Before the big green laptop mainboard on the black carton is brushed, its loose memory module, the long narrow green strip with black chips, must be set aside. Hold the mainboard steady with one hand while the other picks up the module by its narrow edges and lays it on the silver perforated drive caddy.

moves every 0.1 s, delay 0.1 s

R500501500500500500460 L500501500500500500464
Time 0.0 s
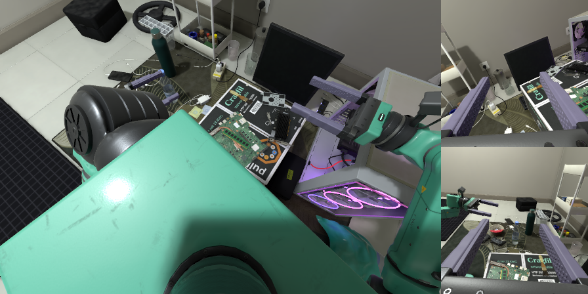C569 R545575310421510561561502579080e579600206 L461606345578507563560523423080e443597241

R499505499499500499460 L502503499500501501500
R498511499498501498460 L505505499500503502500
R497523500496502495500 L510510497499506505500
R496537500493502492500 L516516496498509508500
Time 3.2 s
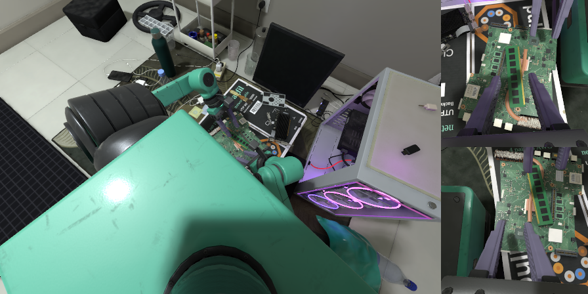C569 R521658301463582544577500564030e551613201 L514653326546582466440500420044e432595301

hold
hold
R500501500 L500502500
R502505501 L501507499
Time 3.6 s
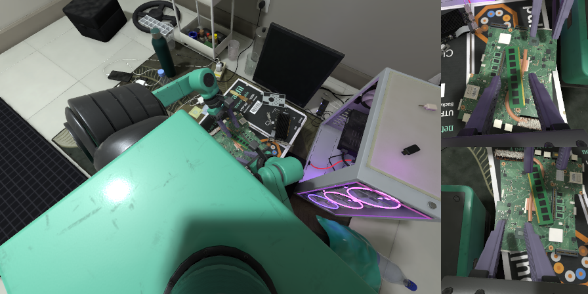C569 R522658301463582544577500564030e551613201 L514653325546582466440500420044e432595300

R504510502 L502513499500499500500
R504515502 L503520499
R503516502 L503523499500499500500
R501513501 L501519499e506507496
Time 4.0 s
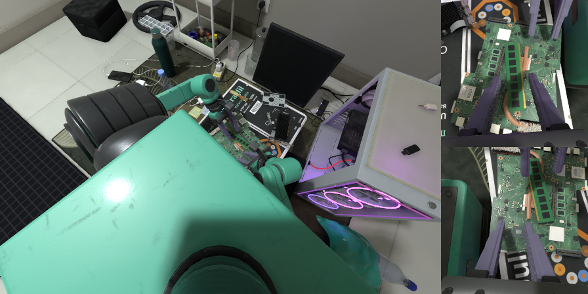C569 R523663301463582544577500564030e551613201 L515660325546582466441500420044e434597300

R500509500 L500513499e504505496
R500506499 L500506500
hold
L500501500
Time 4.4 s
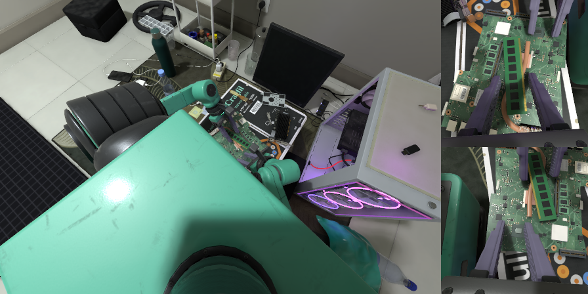C569 R523666302463582544577500564030e550613202 L516664325547582466441500419044e436599299

hold
hold
hold
hold
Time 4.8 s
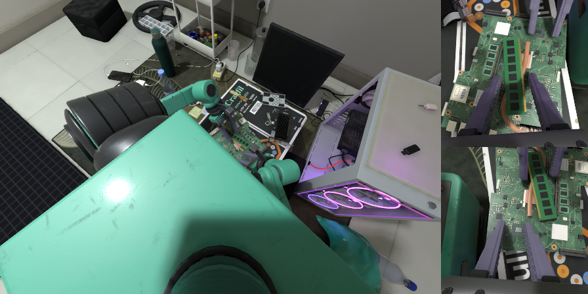C569 R523666302463582544577500564030e550613202 L516664325546582466441500419044e436599299

R499503500
hold
hold
hold
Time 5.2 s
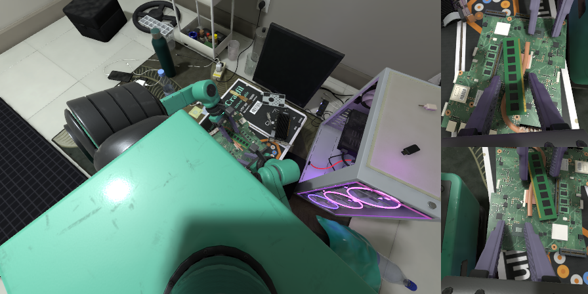C569 R523666302463582544577500564030e550613202 L516664325546582466441500419044e436599299

L500501500500500500484
R500504500 L500500500
L501494501
L502487503500499500500
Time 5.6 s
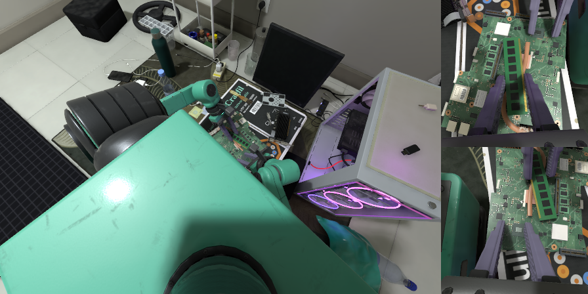C569 R523666302463582544577500564030e550613202 L516664325546582466441500419030e436599299

L508476508500496500500
L516468516500492500500
L526475527500488500500
L534487536500486500500e527507517
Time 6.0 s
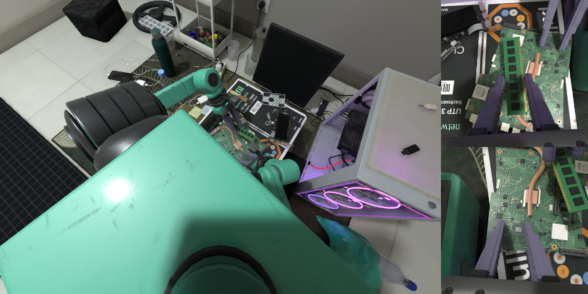C569 R523666302463582544577500564030e550613202 L521653331549582471448500414030e435598302

L538496541500486499500e535509517
L539499542500485499500e537506518
L539501542500485499500e538503518
L539501542501485499500e539500517
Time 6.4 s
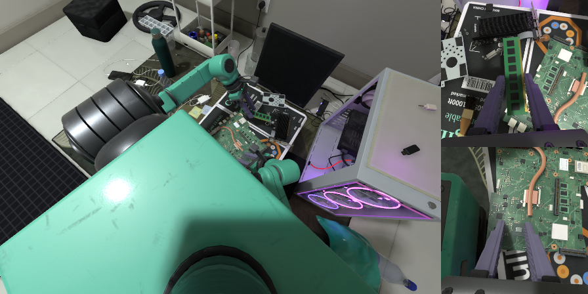C569 R523666302463582544577500564030e550613202 L537651348555581481468499405030e450601310

L540502542501485500500e541496516
L539505541501485500500e542493515
L535511538501485499500e541491512
L530517533501487499500
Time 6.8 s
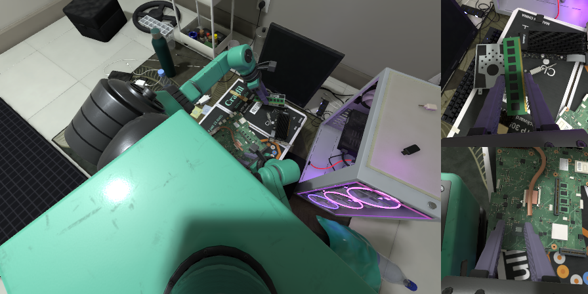C569 R523666302463582544577500564030e550613202 L554652366558581493490499401030e468599317

L521517523502490500500
L512513513502494500500
L505508506501497500500
hold
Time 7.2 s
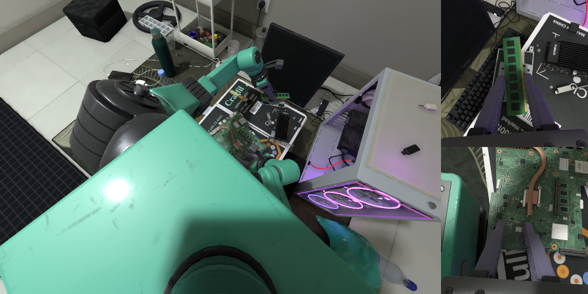C569 R523666302463582544577500564030e550613202 L562658375559581501502500400030e481594320

hold
hold
hold
L500501501
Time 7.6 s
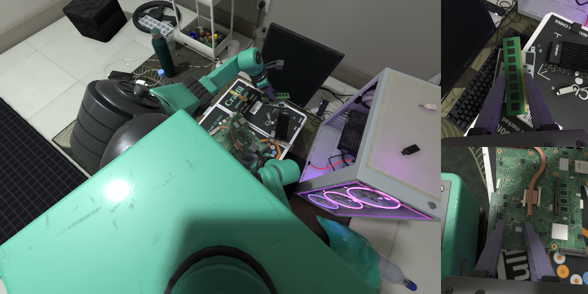C569 R523666302463582544577500564030e550613202 L562658375559581501502500400030e482594320

hold
L500501500
hold
hold
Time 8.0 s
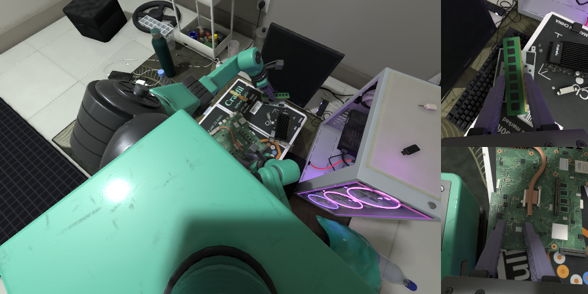C569 R523666302463582544577500564030e550613202 L562658375559581501502500400030e482594320

hold
L500505500
L500509499500499500500
L500511499
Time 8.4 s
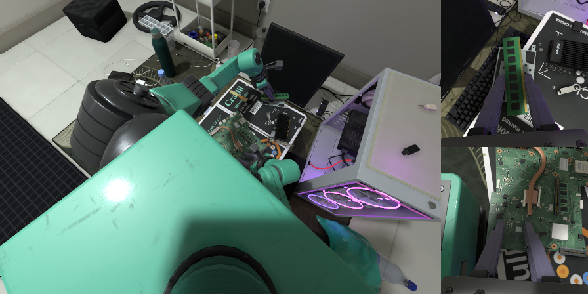C569 R523666302463582544577500564030e550613202 L562660375559581501503500400030e483594320

L500512499500499500500
L500510499
L500508499501499500500
hold
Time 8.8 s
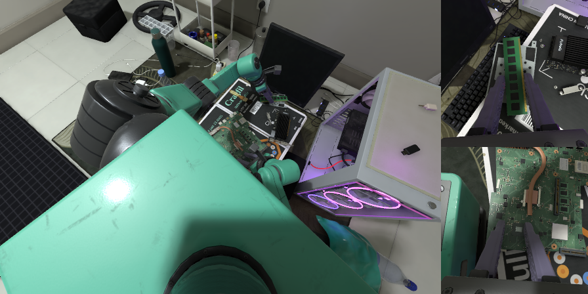C569 R523666302463582544577500564030e550613202 L562663374559581502504500400030e484594320

hold
hold
L500501501500500500516
hold
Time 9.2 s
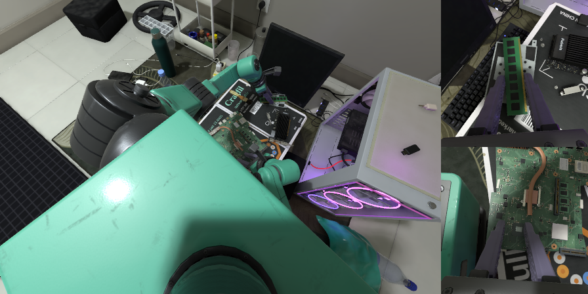C569 R523666302463582544577500564030e550613202 L562664374559581503505500400030e484595319

L500501500
hold
R499503500 L500500500
R499499500 L500495500
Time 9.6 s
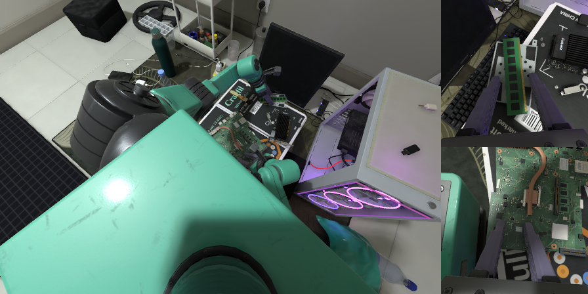C569 R523666302463582544577500564030e550613202 L562664374559581503505500400046e484595319

R499494500 L499488500
R500484499 L494478500
R502476497 L488469499
R504472495e497500497 L479467499
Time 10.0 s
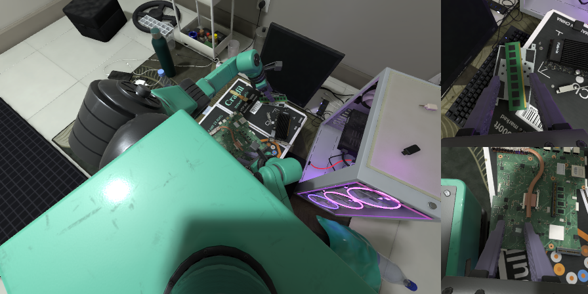C569 R521659299463582544576500565030e549610200 L558655373559581504506501400046e477592317

R505472494e494501497 L474469498e471503499
R504479495 L478478498
R504487496 L485488499
R502495497 L493495500
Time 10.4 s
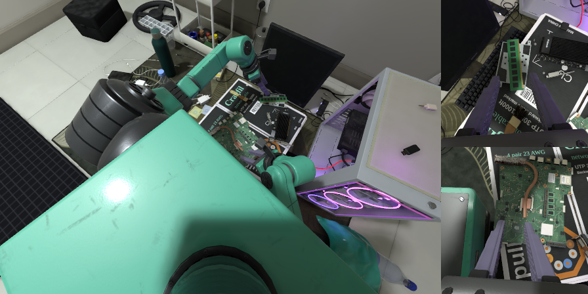C569 R525650299463582544577500564030e549613200 L551645374559581503505501400046e468597319

hold
hold
hold
L500500499
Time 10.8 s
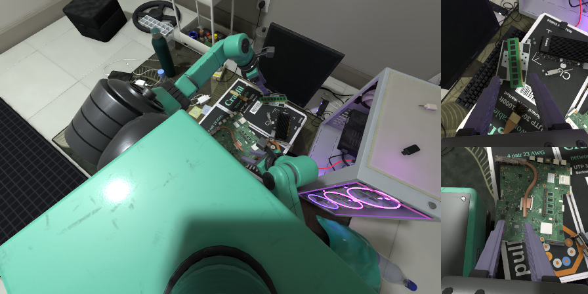C569 R525649298463582544577500564030e549613199 L550644374559581503505500400046e466597319

hold
hold
hold
hold
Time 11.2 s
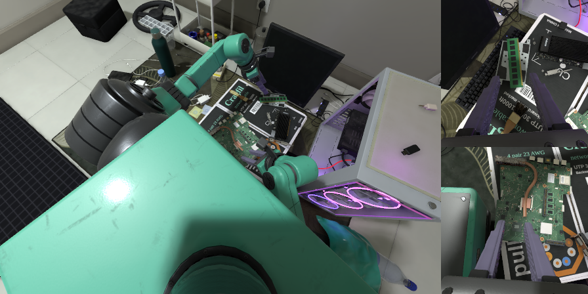C569 R525649299463582544577500564030e549613199 L550644374559581503505500400046e466597319

hold
hold
hold
hold
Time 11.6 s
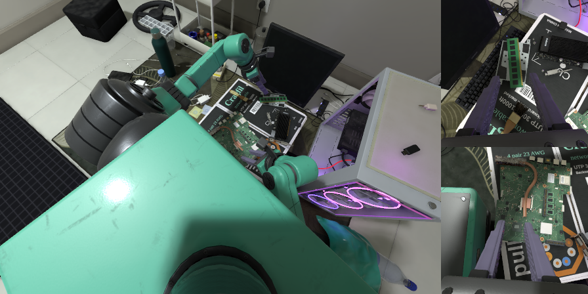C569 R525649299463582544577500564030e549613199 L550644374559581503505500400046e466597319

hold
hold
hold
hold
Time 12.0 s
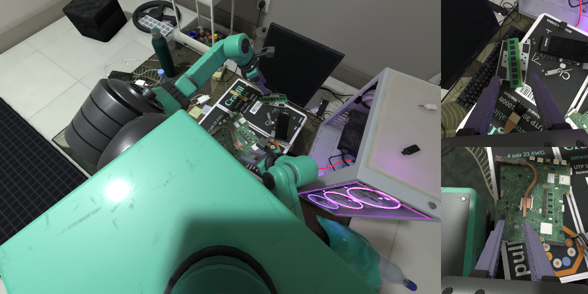C569 R525649299463582544577500564030e549613199 L550644374559581503505500400046e466597319

done
